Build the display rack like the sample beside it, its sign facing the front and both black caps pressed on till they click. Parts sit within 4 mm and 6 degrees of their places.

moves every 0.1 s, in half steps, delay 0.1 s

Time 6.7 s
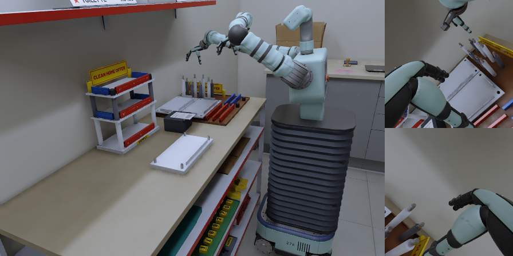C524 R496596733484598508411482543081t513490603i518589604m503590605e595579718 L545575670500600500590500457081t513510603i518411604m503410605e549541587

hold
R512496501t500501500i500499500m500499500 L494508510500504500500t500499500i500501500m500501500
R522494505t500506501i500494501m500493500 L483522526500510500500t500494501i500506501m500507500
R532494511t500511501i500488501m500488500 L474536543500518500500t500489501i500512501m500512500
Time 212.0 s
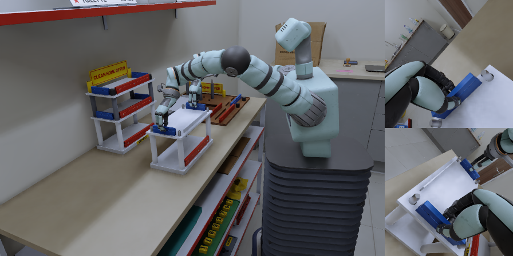C524 R497612562499600502455502410006t513530604i518548606m503549605e550589637 L466612499499600498544502590006t513471604i518452605m503452605e531547474

hold
Rt501505499i500497499m500498499 Lt501495499i500503499m500502499
Rt500501500i500499500m500499500 Lt500499500i500501500m500501500
R502496500t500499500i500501500m500501500 Lt500501500i500499500m500499500
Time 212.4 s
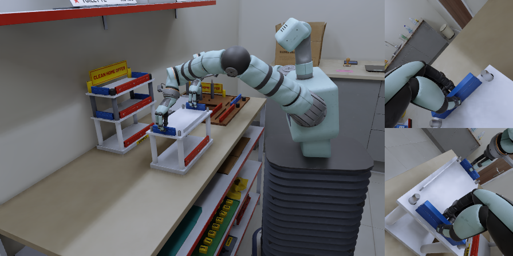C524 R496612562499600502456502410007t513529604i518548606m503549605e550589637 L465612499499600498544502590006t513471605i518452605m503452605e531547474

Rt500499500i500502500m500502500 Lt500501500i500498500m500498500
Rt500498500i500503500m500503500 Lt500502500i500497500m500497500
Rt500498500i500503500m500503500 Lt500503500i500497500m500497500
Rt500496500i500505500m500504500 Lt500504500i500495500m500495500
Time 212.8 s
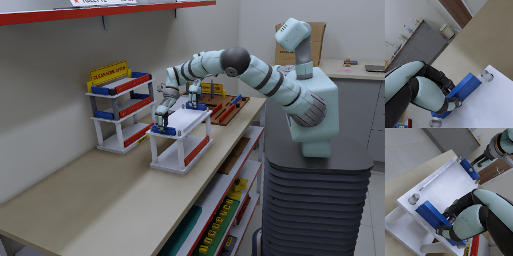C524 R496612562499600502455502410011t513527605i518550606m503551605e550589637 L465612500499600498544502590011t512473605i518450606m503450605e531547474

Lt500503500
Rt500498500
Rm500501500
hold
L504496499
R502488500 L504492499
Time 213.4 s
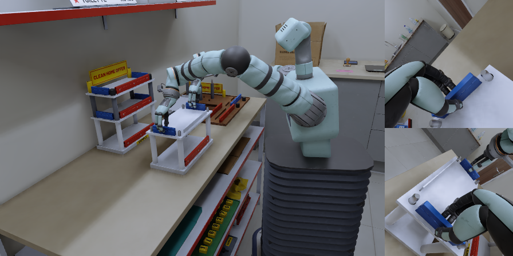C524 R496612562499600502455502410018t513524605i518555606m503554605e550589637 L465612499499600498544502590018t512476605i518445606m503445605e531547474

R504470499 L502488500
R508458513500506500500 L502480500
R515456538500520500500 L504470499
R522472561500532500500 L503460495500504500500
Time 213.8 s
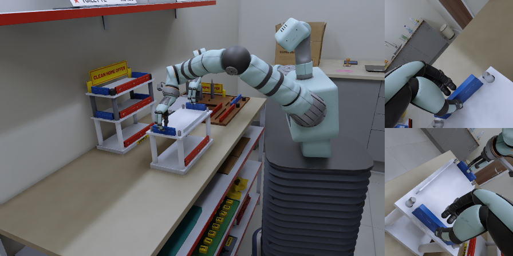C524 R497607563499600502454502411018t513524605i518555606m503554605e550586637 L465610499499600498544502590018t512476605i518445606m503445605e531546474

R527506578500540500500 L499454486500510500500
R528530586500544500500 L497462474500516500500
R528538586500546500500 L494478467500524500500
R528540586500546500500 L493492461500528500500
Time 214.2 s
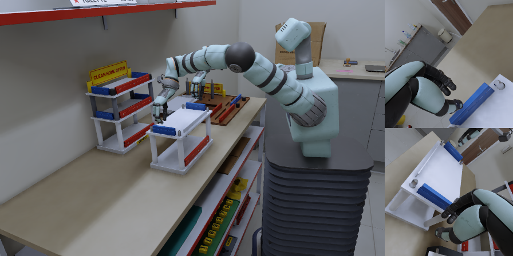C524 R502607580499600502430501429018t513524605i518555606m503554605e562583650 L465602496499600498550502587018t512476605i518445606m503445605e534544469

R528540584500546500500 L492502457500526500500
R530538584500546500500 L494504458500526500500
R530538586500546500500 L494506458500528500500
R529538588500546500500 L495506460500528500500
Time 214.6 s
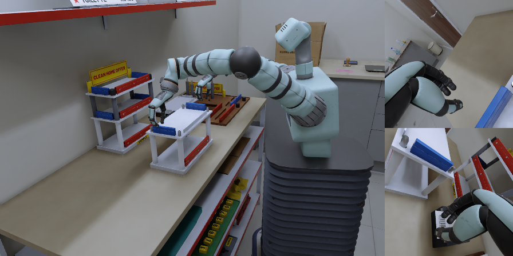C524 R508617599499600502409500458018t513524605i518555606m503554605e580584662 L463602488499600498567502574018t512476605i518445606m503445605e536546457

R528538586500546500500 L493506461500528500500
R528538586500546500500 L492508459502528500500
R528538586500544498500 L492508459502526500500
R528538586500546498500 L494508458500526500500
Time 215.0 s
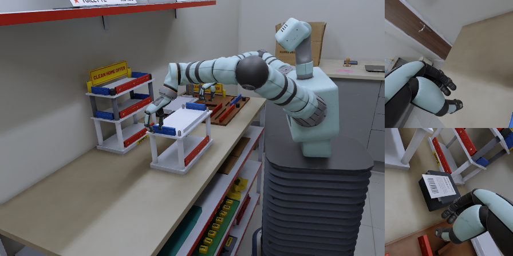C524 R514626619499600501400499493018t513524605i518555606m503554605e596582667 L461604479499600499582502558018t512476605i518445606m503445605e538551445

R528538586502546500500 L495506462500526500500
R528538584502544500500 L496504466500524500500
R528538582500544500500 L494504471500520500500
R523536567500536502500 L496502478502514500500
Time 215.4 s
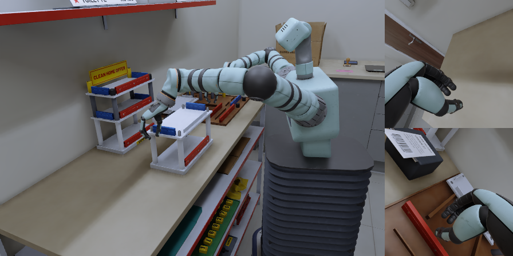C524 R520635638500600500404500527018t513524605i518555606m503554605e607580669 L459606471499600499591501541018t512476605i518445606m503445605e541556436

R513534536500520500500 L499500486502510500500
R506526511 L500500490500506500500
R502512502
hold
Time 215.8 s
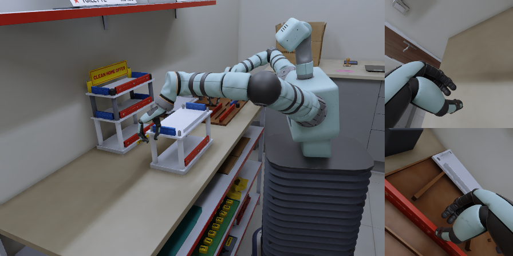C524 R523643648500600500410500544018t513524605i518555606m503554605e610580669 L458607467500600499594501533018t512476605i518445606m503445605e543558433

hold
R504514497
R504532497502502502500
R502532498
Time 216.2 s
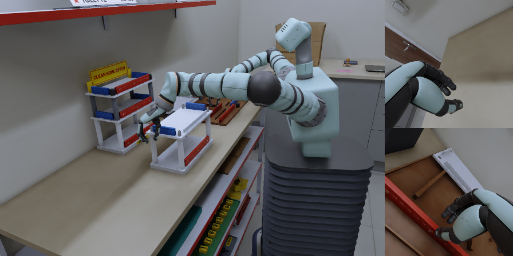C524 R523645648500600500410500543018t513524605i518555606m503554605e610581669 L458607467499600499594501533018t512476605i518445606m503445605e543558433

R502524498500500500500
R502512498
R504502499
hold
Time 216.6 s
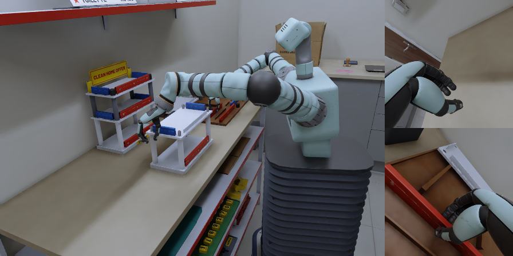C524 R523651648500600501410500544018t513524605i518555606m503554605e608584670 L458607467500600499594501533018t512476605i518445606m503445605e543558433

hold
Rt500504500i500495500m500497500
Rt500506500i500493500m500495500
hold
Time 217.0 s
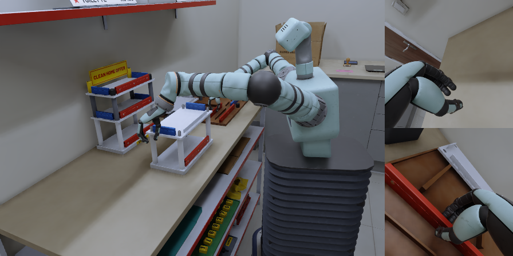C524 R523651648500600501410500544017t513525605i518554606m503554605e608584670 L458607467500600499594501533018t512476605i518445606m503445605e543558433

Rt500506500i500492499m500495500
Rt500505500i500495500m500495500
Rt500500499i500498499m500495500
Rt500505498i499495498m500499499
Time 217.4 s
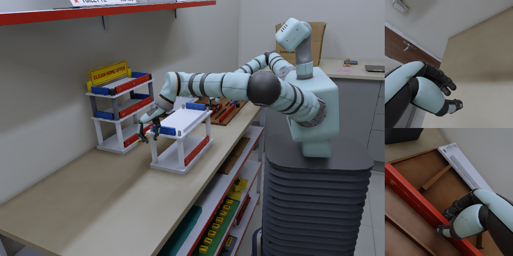C524 R523651648500600501410500544007t513529605i518548606m503549606e608584670 L458607467500600499594501533018t512476605i518445606m503445605e543558433

Rt501510496i499493497m500498498
R502494498
R502476498
R503454493
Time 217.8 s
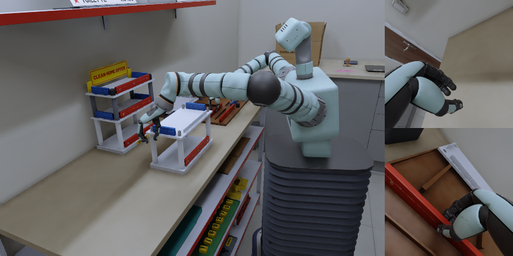C524 R523651648500600501410500544006t513530604i518548606m503549605e608584670 L458607467500600499594501533018t512476605i518445606m503445605e543558433

R504438465
R502430436
R502428422
R503430418
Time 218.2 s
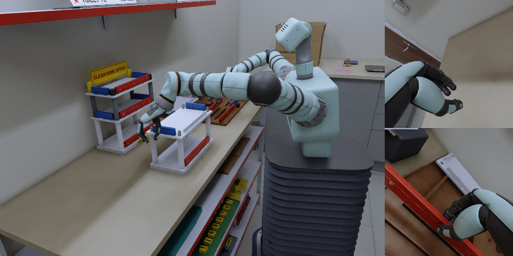C524 R523639640500600501410499544006t513530604i518548606m503549605e607581669 L458607467499600499594501533018t512476605i518445606m503445605e543558433

R502430416e446492492
R502430416
R503430418
R503430418
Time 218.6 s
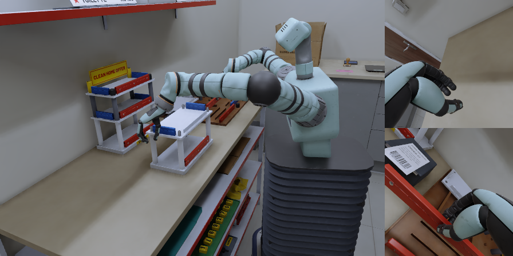C524 R524624622500600501410499544006t513530604i518548606m503549605e596579667 L458607467500600499594501533018t512476605i518445606m503445605e543558433

R503430418
R503432418
R502432416
R500434414
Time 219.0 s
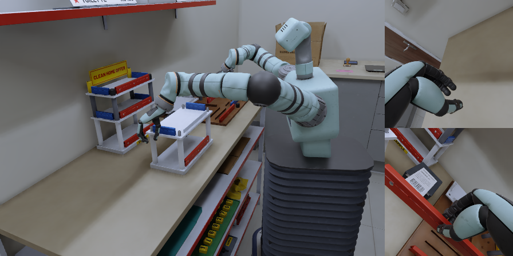C524 R524609604500600501410499544006t513530604i518548606m503549605e580572659 L458607467500600499594501533018t512476605i518445606m503445605e543558433

R494442412
R489450408
R480458406
R474468405
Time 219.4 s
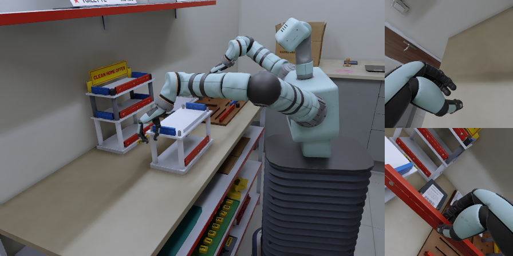C524 R522597584500600501410500544006t513530604i518548606m503549605e567559644 L458607467500600499594501533018t512476605i518445606m503445605e543558433

R468478406e443486415
R462488405
R458494406
R458498408496498503500
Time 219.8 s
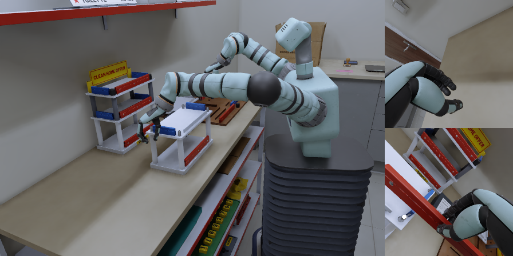C524 R515592563501600501410500544006t513530604i518548606m503549605e555553624 L458607467500600499594501533018t512476605i518445606m503445605e543558433

R458498408e463516409
R456498409e466524405
R454498409e472530404
R457504412
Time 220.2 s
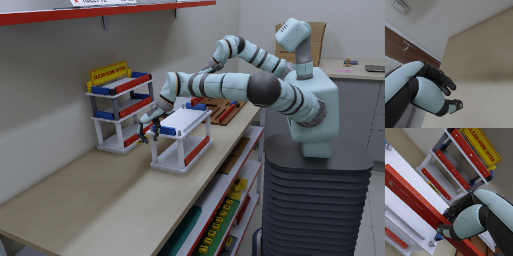C524 R505592541500600501410500544006t513530604i518548606m503549605e548554602 L458607467500600499594501533018t512476605i518445606m503445605e543558433

R466528427
R476548448
R487550476
R495542497
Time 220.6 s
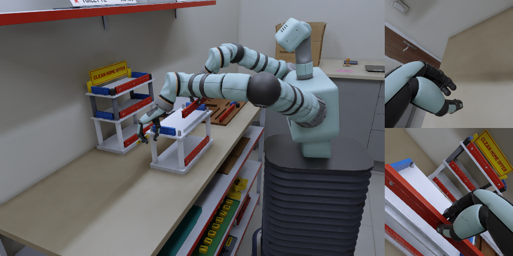C524 R497598524500600501410500544006t513530604i518548606m503549605e544561584 L458607466500600499594501533018t512476605i518445606m503445605e543558433

R501522504
R503506506t500508498i499492497m501497498
hold
hold
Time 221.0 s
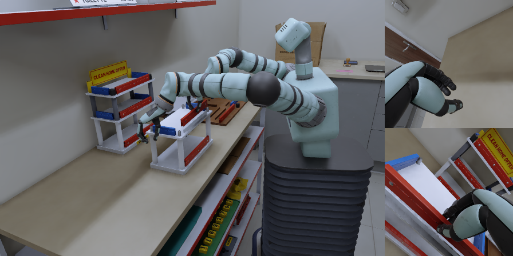C524 R496604524500600500410500543006t513530604i518548606m503549605e543564584 L458607467500600499594501533018t512476605i518445606m503445605e543558433

hold
R502496502
R503498504498502500500i500494498m500498499
R503500504498504498500
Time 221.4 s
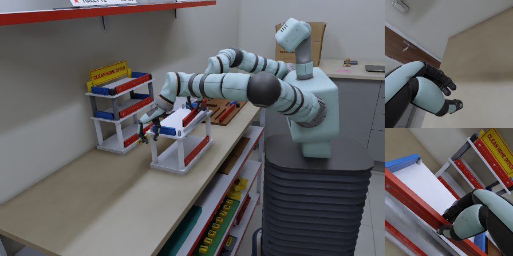C524 R496604523500600500410500543006t512529605i517547606m504548605e543565584 L458607467500600499594501533018t512476605i518445606m503445605e543558433

R503500504496506499500
R505500503496508501500
R505502503496506501500
R505506503t502509497
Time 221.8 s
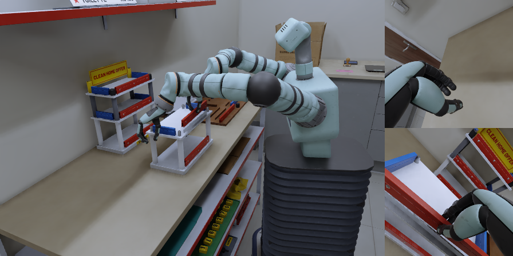C524 R496605524500600497412501548006t512529605i518547606m504549605e543564584 L458607467500600499594501533018t512476605i518445606m503445605e543558433

R503508504
R502506502
R502506502
R502508502
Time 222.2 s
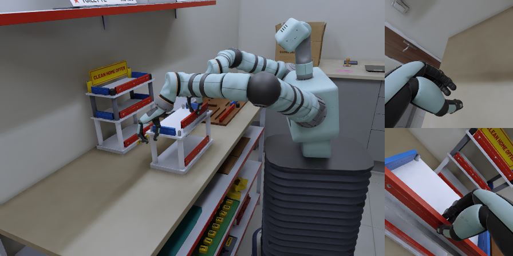C524 R496607524500600496412502548006t512529605i518547606m504549605e542565585 L458607467500600499594501533018t512476605i518445606m503445605e543558433

R503508504
R505508503e494514499
R504506501e495514497
R502506502e495514497
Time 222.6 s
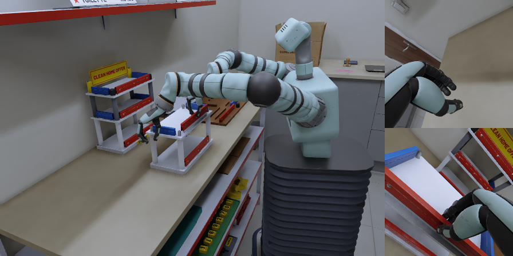C524 R496610524500600496412502548006t512529604i518547606m504549605e542567585 L458607467500600499594501533018t512476605i518445606m503445605e543558433

R502508502
R504508501
R504504501
R502500502
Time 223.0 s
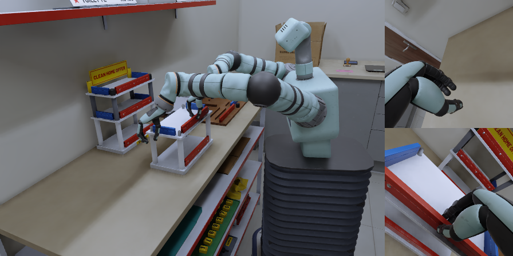C524 R496612524500600496412502548006t512529604i518547606m504549605e541569585 L458607467500600499594501533018t512476605i518445606m503445605e543558433

hold
hold
Rt501507498i500495498 Lt500502500i500498500m500498500
Rt500502500i500498500m500499500 Lt500507500i500493500m500493500
Rt500499500i500501500m500501500
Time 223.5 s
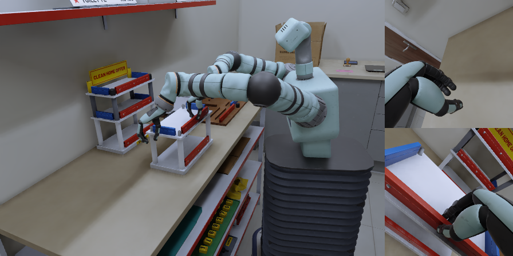C524 R496612524500600496412502548006t512529604i518547606m504549605e541569585 L458607467500600499594501533019t512476605i518445606m503445605e543558433

Rt500499500i500502500m500502500
Rt500498500i500502500m500503500
Rt500498500i500503500m500503500
Rt500496500i500506500m500504500
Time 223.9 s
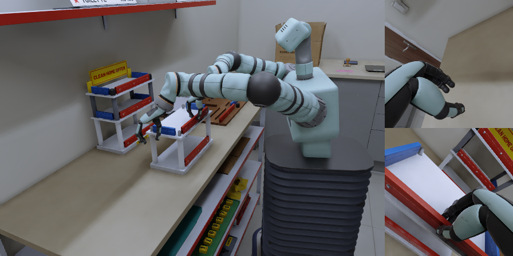C524 R496612524500600496412502548010t512527605i518549606m504550605e541569585 L458607467500600499594501533031t512483605i518439606m503439605e543558433

R505496503
Rt501498500
Rm500501501
R502496502
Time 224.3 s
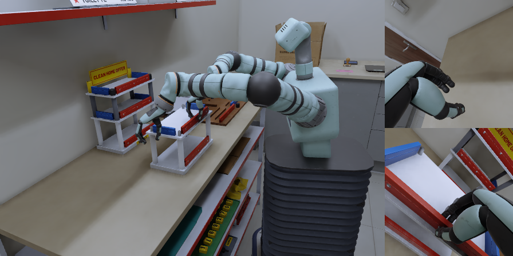C524 R496612524500600496412502548018t513524605i518555606m504554605e541569585 L458607467500600499594501533032t512483605i518438606m503438605e543558433

hold
R502492502 L504494501
R503476504 L505484503
R500462512 L503474507
R488464545500492502500 L502466524500506502500
